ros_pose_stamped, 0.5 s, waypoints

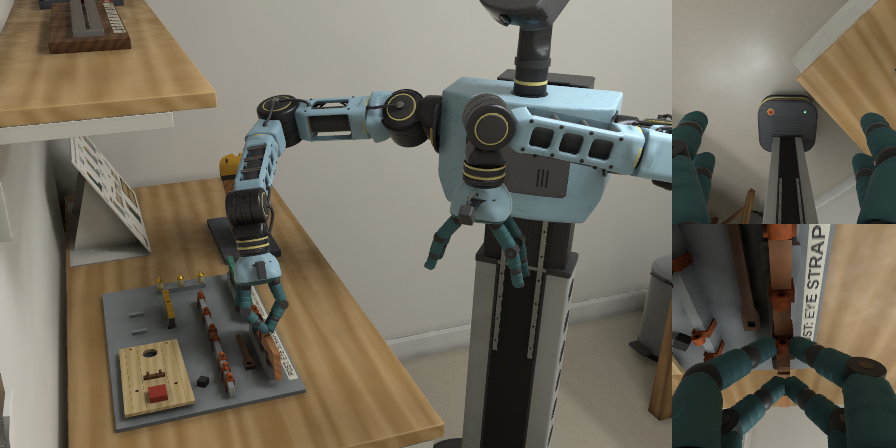R 452 -365 90, 23 25 -94, -70 72 2, 6, tips 18 -12 130, 19 10 130, -19 6 130, -19 -5 131. L 474 28 311, 0 0 -100, 0 -100 0, 112, tips 19 66 131, 19 -66 131, -19 -66 131, -19 66 131. Base. Camera 1444 268 822, -82 -40 -41, -44 90 -1
right_pose: {position: {x: 0.4516, y: -0.3645, z: 0.0896}, orientation: {x: -0.370, y: 0.913, z: 0.076, w: 0.157}}
right_gripper: {position: 0.0059}
right_thumb: {thumb_x: 0.0183, thumb_y: -0.0118, thumb_z: 0.1302}
right_index: {index_x: 0.0186, index_y: 0.0104, index_z: 0.1298}
right_middle: {middle_x: -0.0186, middle_y: 0.0059, middle_z: 0.1305}
right_ring: {ring_x: -0.0186, ring_y: -0.0050, ring_z: 0.1307}
left_pose: {position: {x: 0.4737, y: 0.0284, z: 0.3111}, orientation: {x: -1.000, y: 0.000, z: 0.001, w: 0.001}}
left_gripper: {position: 0.1117}
left_thumb: {thumb_x: 0.0186, thumb_y: 0.0661, thumb_z: 0.1310}
left_index: {index_x: 0.0186, index_y: -0.0661, index_z: 0.1310}
left_middle: {middle_x: -0.0186, middle_y: -0.0661, middle_z: 0.1310}
left_ring: {ring_x: -0.0186, ring_y: 0.0661, ring_z: 0.1310}
base: {forward: 0.0000, left: 0.0000, turn_left: 0.000}

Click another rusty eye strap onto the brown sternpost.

right_pose: {position: {x: 0.4517, y: -0.3647, z: 0.0845}, orientation: {x: -0.370, y: 0.912, z: 0.076, w: 0.159}}
right_gripper: {position: 0.0000}
right_thumb: {thumb_x: 0.0186, thumb_y: -0.0036, thumb_z: 0.1268}
right_index: {index_x: 0.0186, index_y: -0.0028, index_z: 0.1237}
right_middle: {middle_x: -0.0186, middle_y: -0.0087, middle_z: 0.1232}
right_ring: {ring_x: -0.0186, ring_y: 0.0096, ring_z: 0.1229}
left_pose: {position: {x: 0.4737, y: 0.0283, z: 0.3109}, orientation: {x: -1.000, y: 0.000, z: 0.001, w: 0.000}}
base: {forward: -0.0001, left: 0.0000, turn_left: 0.000}
